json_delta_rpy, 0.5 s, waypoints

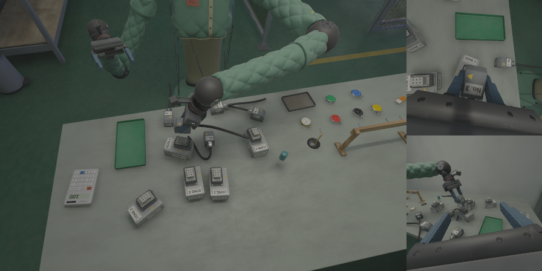R 635 -322 268, 85 51 -10, 52 -84 17, 110. L 851 -70 170, -4 -47 -88, -100 7 0, 42. Camera 1344 14 875, -53 -1 -85, 0 100 -1

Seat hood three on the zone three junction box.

{"right": {"position": {"x": 0.3, "y": 0.0, "z": 0.4}, "rotation": {"roll": -0.1, "pitch": -0.1, "yaw": 0.0}}, "left": {"position": {"x": 14.6, "y": -6.9, "z": -28.4}, "rotation": {"roll": 0.1, "pitch": -0.2, "yaw": -9.1}, "grip": 0.29}}
